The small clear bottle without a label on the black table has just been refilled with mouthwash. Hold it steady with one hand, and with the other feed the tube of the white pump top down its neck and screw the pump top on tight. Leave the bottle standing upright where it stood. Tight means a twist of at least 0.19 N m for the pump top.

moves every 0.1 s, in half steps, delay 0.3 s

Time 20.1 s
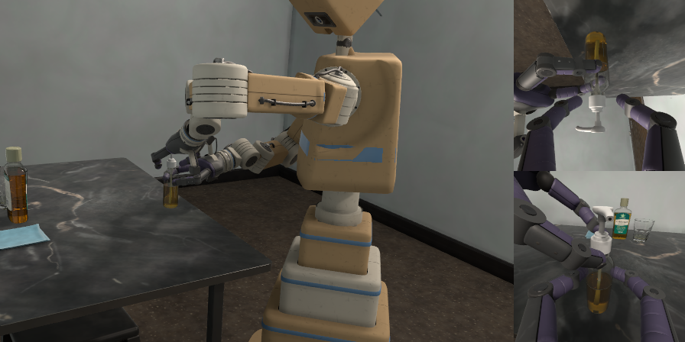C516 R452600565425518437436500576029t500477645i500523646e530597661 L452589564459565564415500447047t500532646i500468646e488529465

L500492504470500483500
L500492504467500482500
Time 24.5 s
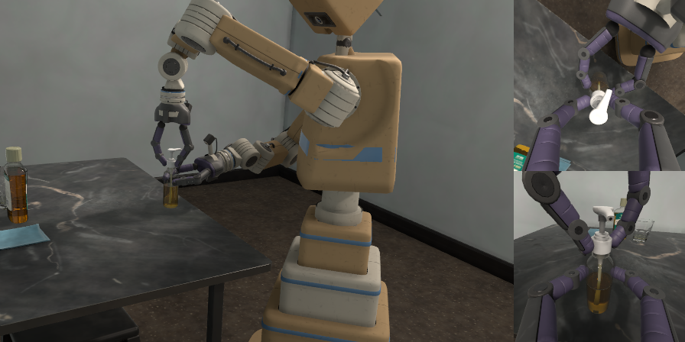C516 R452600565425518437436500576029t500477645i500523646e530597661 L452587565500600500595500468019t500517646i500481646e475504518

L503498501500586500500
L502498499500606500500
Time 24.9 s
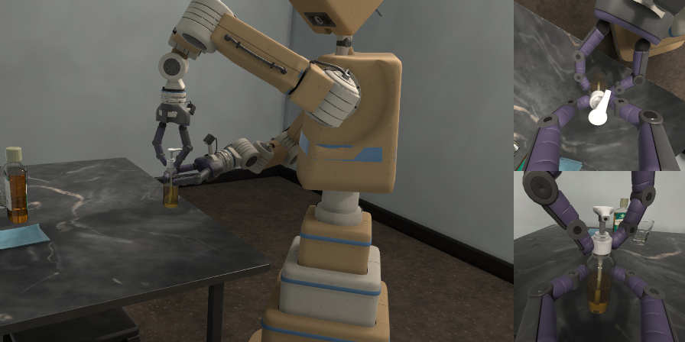C516 R452600565425518437436500576029t500477645i500523646e530597661 L452588565500600500585500448018t500516646i500481646e475503519

L503496501500610500500
L503498501500608500500
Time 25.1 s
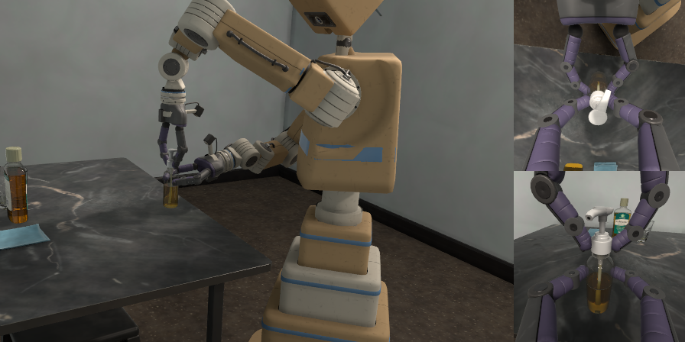C516 R452600565425518437436500576029t500477645i500523646e530597661 L452588565500600500559500419018t500516646i500481646e476501519

L503498501500610500500e511482512
L503498501500612500500
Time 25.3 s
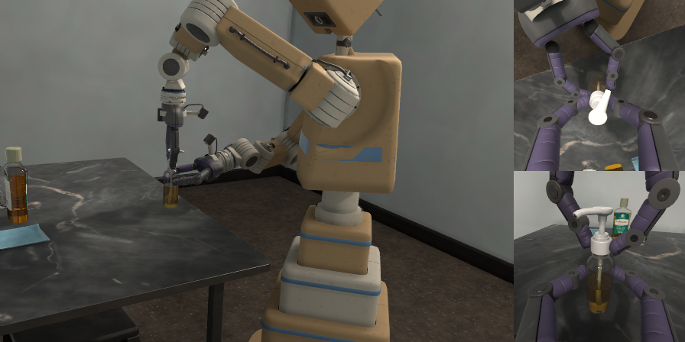C516 R452600565425518437436500576029t500477645i500523646e530597661 L452588565500600500522500402018t500516646i500481646e478499519

L503498501500608500500e504494507
L503498501500610500500e498504501
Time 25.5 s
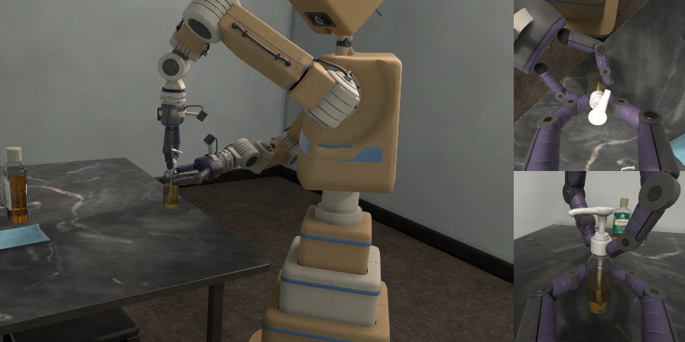C516 R452600565425518437436500576029t500477645i500523646e530597661 L452588565500600500482500402018t500516646i500482646e478497520

L503498501500608500500
L503498501500610500500e499502503
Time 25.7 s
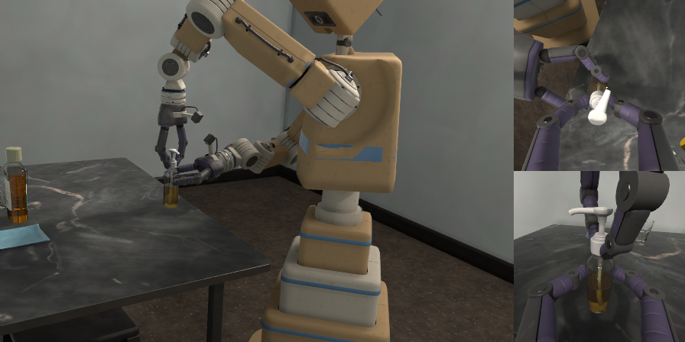C516 R452600565425518437436500576029t500477645i500523646e530597661 L452588565500600500444500417018t500516646i500482646e480495521

L504498500500610500500
L504498500500610500500e498504501
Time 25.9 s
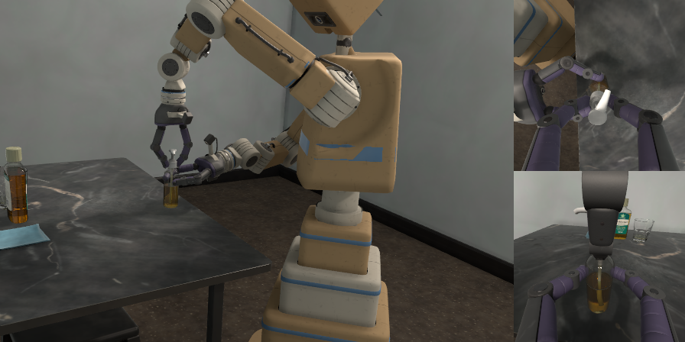C516 R452600565425518437436500576029t500477645i500523646e530597661 L452588565500600500416500446018t500516646i500482646e480495521

L504498500500610500500
L502498499500610500500e497506502
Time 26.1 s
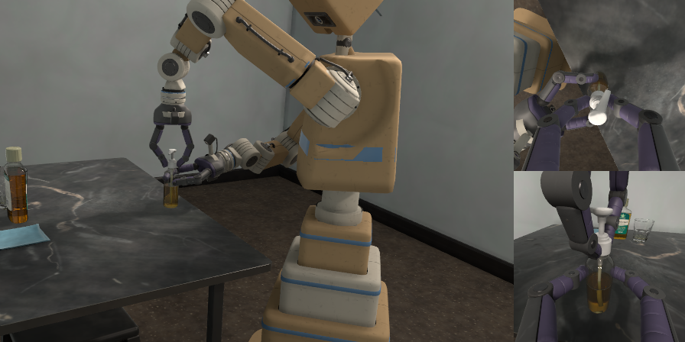C516 R452600565425518437436500576029t500477645i500523646e530597661 L452588565500600500401500483018t500516646i500482646e480495521

L502498499500610500500
L503498498500608500500e497504504
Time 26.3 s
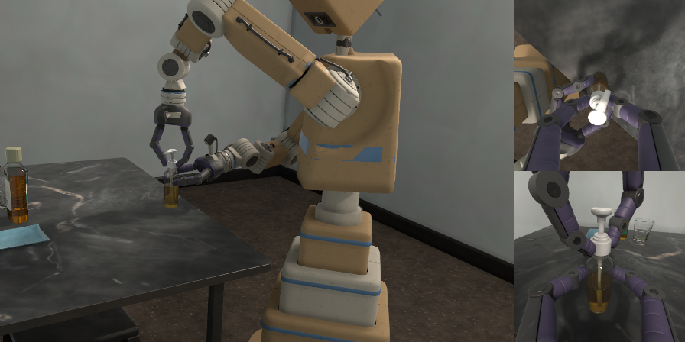C516 R452600565425518437435500576029t500477645i500523646e530597661 L452588565500600500403500523018t500516646i500482646e480495521

L503498498498610501500e497506502
L503498498500610500500
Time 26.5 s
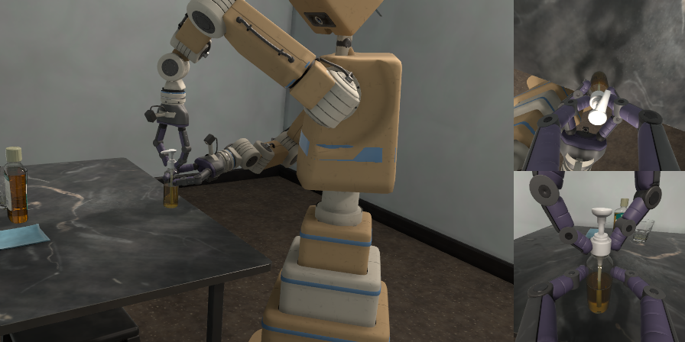C516 R452600565425518437435500576029t500477645i500523646e530597661 L452588565500600500420500560018t500516646i500482646e480495521

L502498499500608500500e497504502
L502498499500612500500
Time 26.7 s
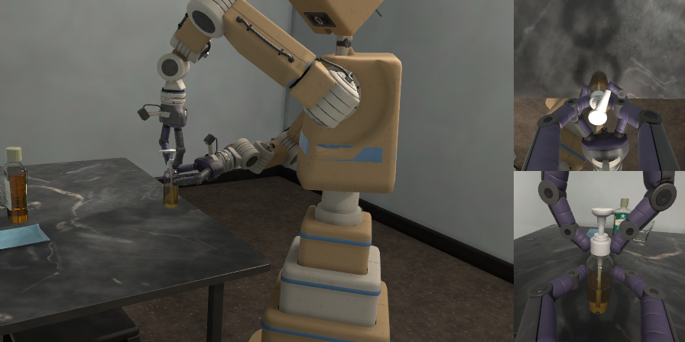C516 R452600565425518437435500576029t500477645i500523646e530597661 L452588565500600500451500587018t500516646i500482646e480495521

L502498499500608500500e497504502
L502498499500608500500
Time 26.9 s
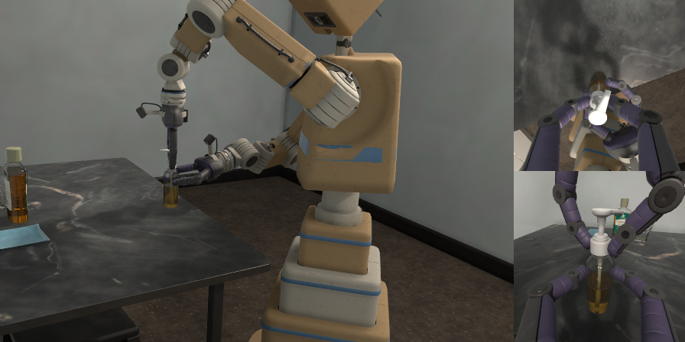C516 R452600565425518437435500576029t500477645i500523646e530597661 L452588565500600500489500599018t500516646i500482646e480495521

L502498499500610500500e499504503
L502498499499608503500
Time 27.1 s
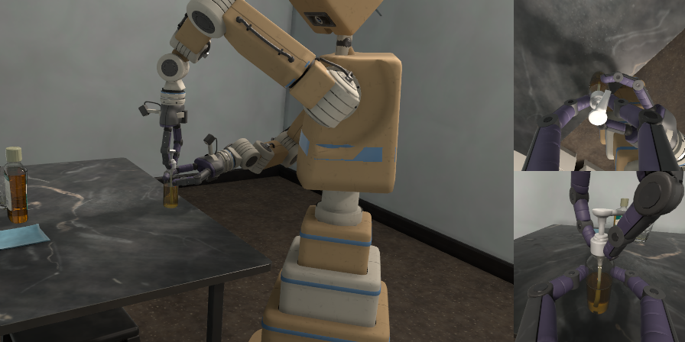C516 R452600565425518437436500576029t500477645i500523646e530597661 L452588565500600500528500596018t500516646i500482646e480495521

L502498499501602502500
L502496499500564500500
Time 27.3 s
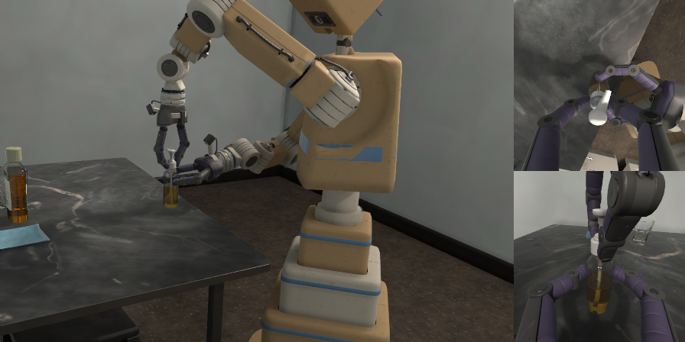C516 R452600565425518437436500576029t500477645i500523646e530597661 L452588565501600500564500577018t500516646i500482646e480495521

L502496499500524500500
hold
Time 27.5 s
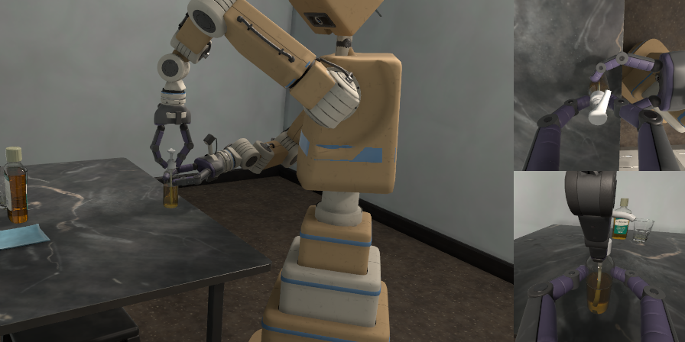C516 R452600565425518437436500576029t500477645i500523646e530597661 L452588565500600500589500546018t500516646i500482646e481495522

L502498499500500500500
hold
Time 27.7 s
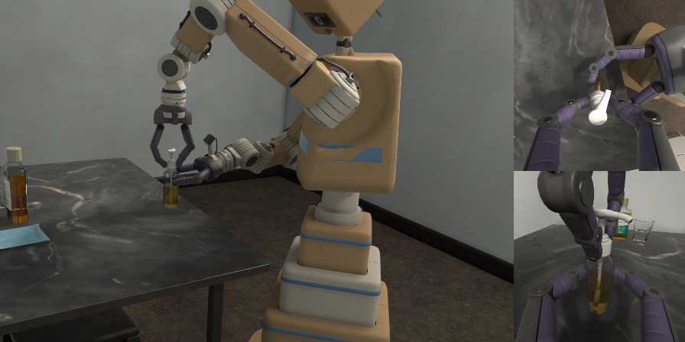C516 R452600565425518437436500576029t500477645i500523646e530597661 L452588565500600500596500529018t500516646i500482646e482493522

Lt500491497i500513496
Lt500497499i500504499
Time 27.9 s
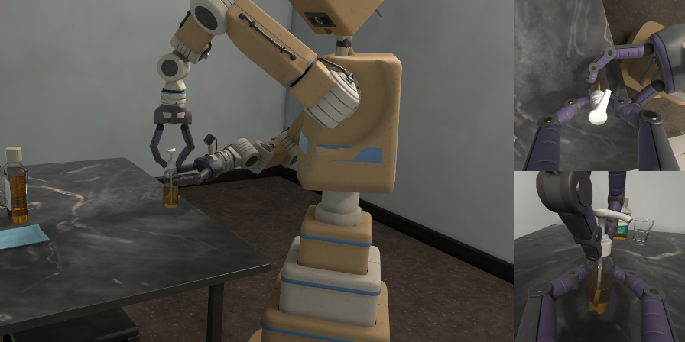C516 R452600565425518437436500576029t500477645i500523646e530597661 L452588565500600500596500528018t500516646i500482646e482493522

Lt500501500i500499500
Lt500503500i500497500
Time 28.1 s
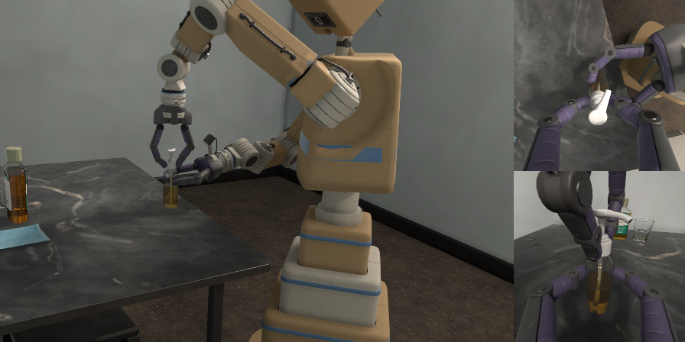C516 R452600565425518437436500576029t500477645i500523646e530597661 L452588565500600500596500528018t500516646i500482646e482493522

Lt500505500i500495500
Lt500515499i500486500
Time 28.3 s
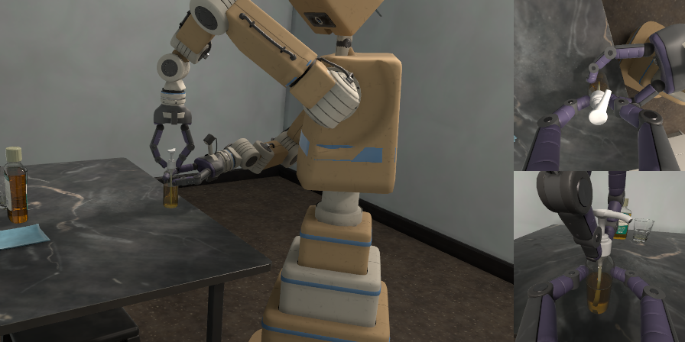C516 R452600565425518437436500576029t500477645i500523646e530597661 L452588565500600500596500528019t500517646i500481646e482493522

Lt500515499i500490500
Lt500509500
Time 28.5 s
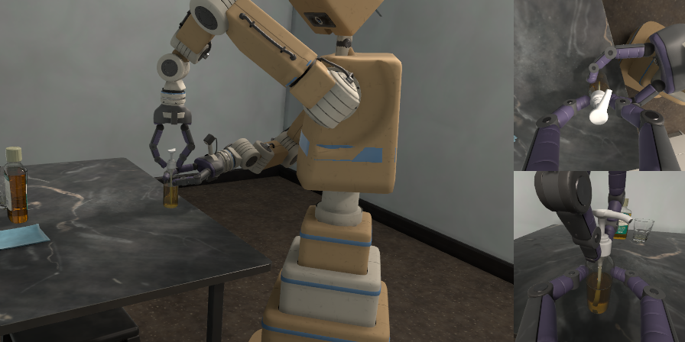C516 R452600565425518437436500576029t500477645i500523646e530597661 L452588565500600500596500528022t500519646i500480646e482493522

Li500498500
hold
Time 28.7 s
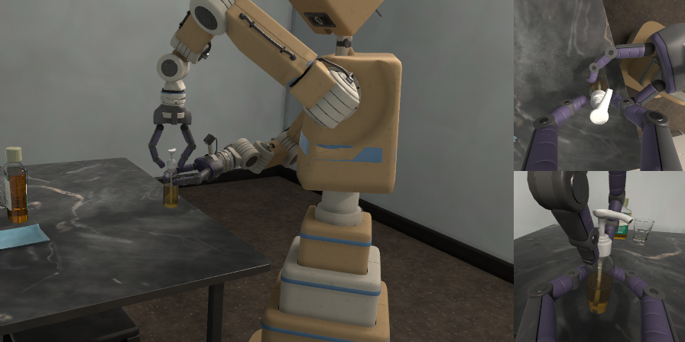C516 R452600565425518437436500576029t500477645i500523646e530597661 L452588565500600500596500528037t500527646i500473646e482493522

L503496501500492500500t500499500
L503496501500456500500
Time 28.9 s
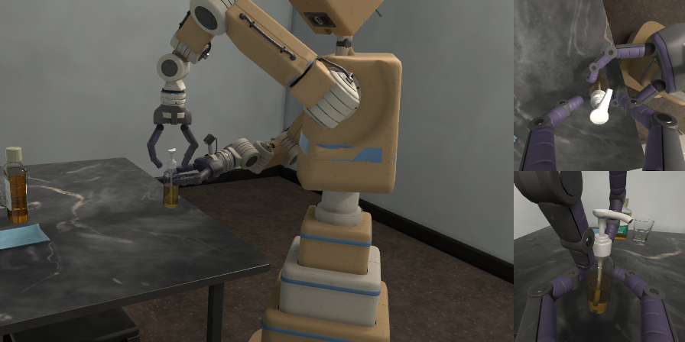C516 R452600565425518437436500576029t500477645i500523646e530597661 L452588565500600500596500528047t500533646i500469646e482493522

L503498501500414500500
L501498502500394500500
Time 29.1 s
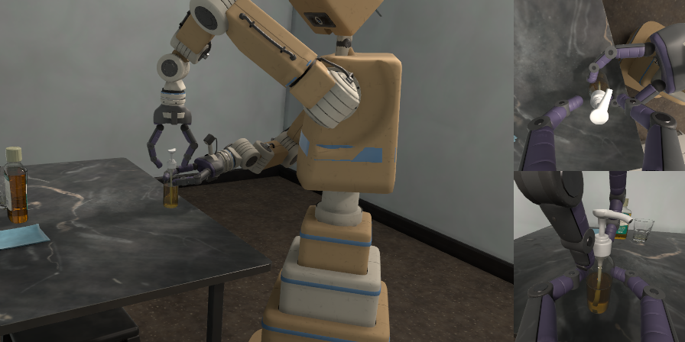C516 R452600565425518437436500576029t500477645i500523646e530597661 L452588565500600500596500529046t500532646i500469646e482493522

L503498501500392500500
L503498501498392501500
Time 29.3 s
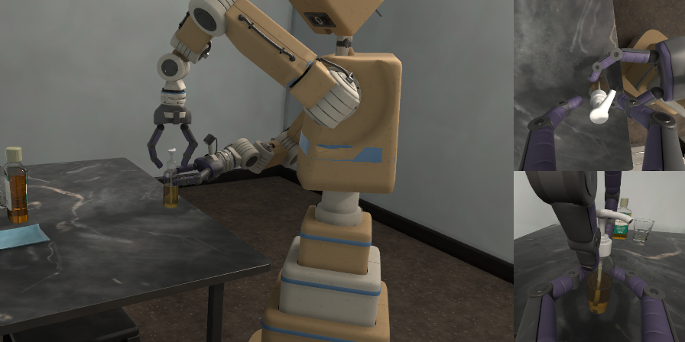C516 R452600565425518437436500576029t500477645i500523646e530597661 L452588565500600500587500549046t500532646i500469646e481494522

L502498499498390501500
L503496501500390500500
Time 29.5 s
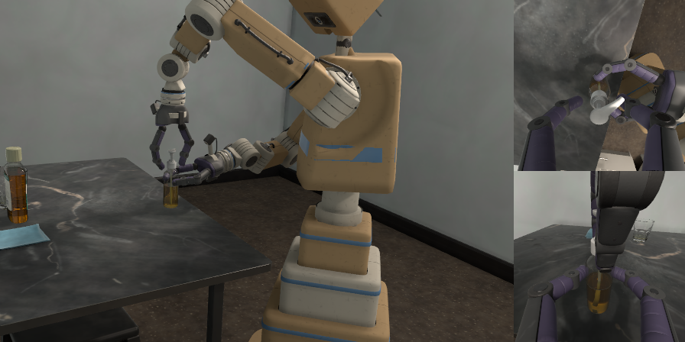C516 R452600565425518437436500576029t500477645i500523646e530597661 L452588565500600500561499579046t500532646i500469646e480496521

L503498501500390500500
L503498501500392500500
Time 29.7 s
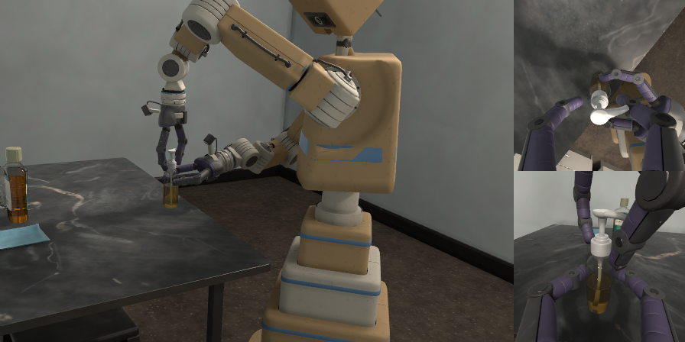C516 R452600565425518437436500576029t500477645i500523646e530597661 L452588565500600500525500597046t500532646i500469646e478498520

L503498501500392500500e497506502
L503498501500390500500
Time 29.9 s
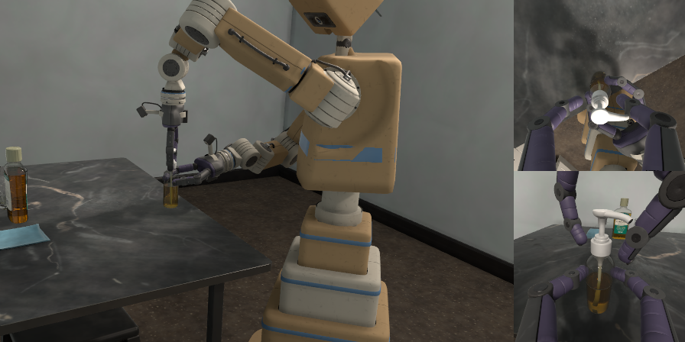C516 R452600565425518437436500576029t500477645i500523646e530597661 L452588565500600500484500599046t500532646i500469646e477500519

L503496501498388501500e499500507
L502498499500390500500e499500507
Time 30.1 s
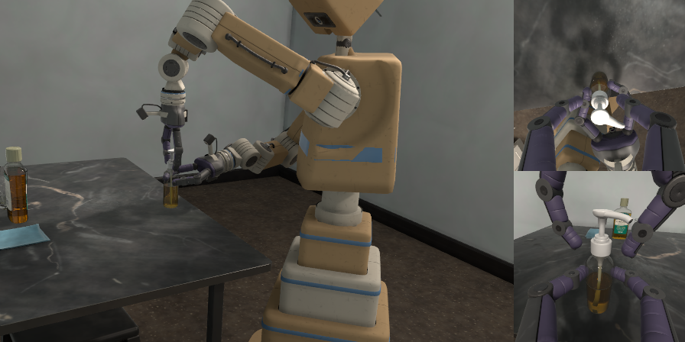C516 R452600565425518437436500576029t500477645i500523646e530597661 L452588565500600500447500585046t500532646i500469646e476502518

L502498499500400500500e500500504
L502498499500436500500
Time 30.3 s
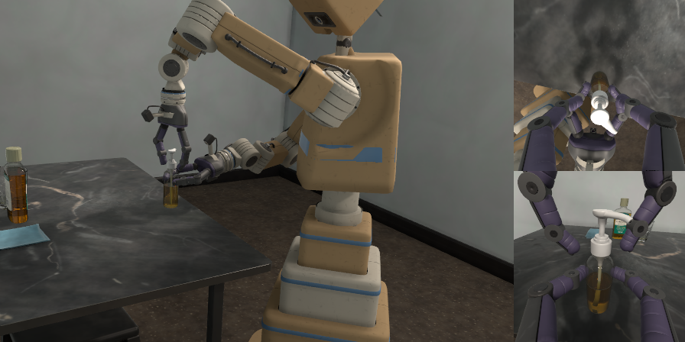C516 R452600565425518437436500576029t500477645i500523646e530597661 L452588565500600500417500556046t500532646i500469646e476502518

L503496501500476500500
hold
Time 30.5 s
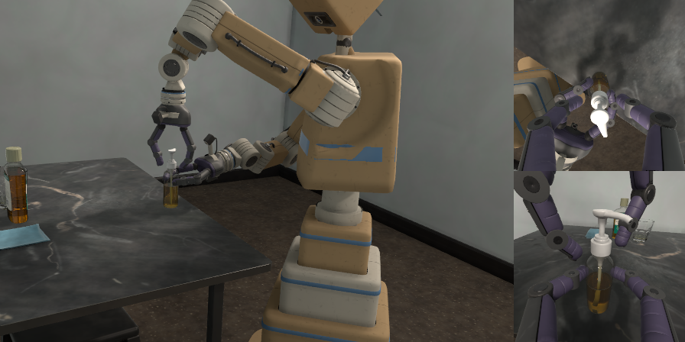C516 R452600565425518437436500576029t500477645i500523646e530597661 L452588565500600500402500519046t500532646i500469646e476502518

hold
hold
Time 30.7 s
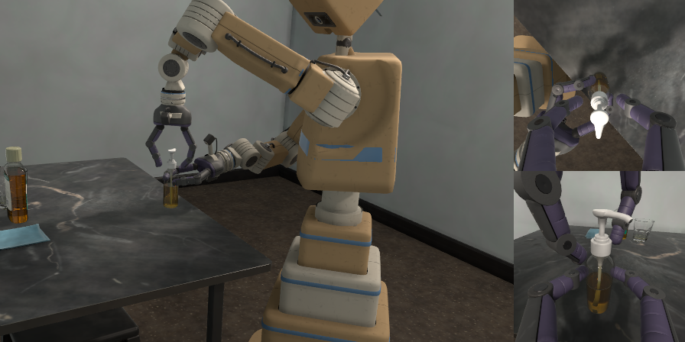C516 R452600565425518437436500576029t500477645i500523646e530597661 L452588565500600500400500501046t500532646i500469646e476502518

hold
Lt500495500i500505500
